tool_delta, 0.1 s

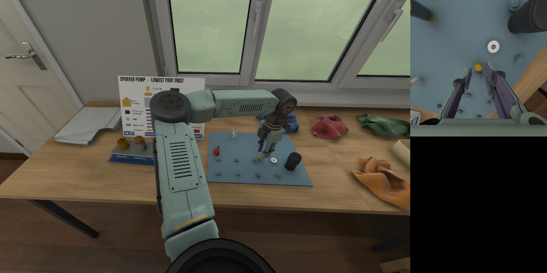R 249 528 457, 0 100 0, 36 0 -93, 30. Base. Camera 1320, 0 69 72, 100 0 0

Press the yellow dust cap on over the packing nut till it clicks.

R500500522500500500500 B500500500
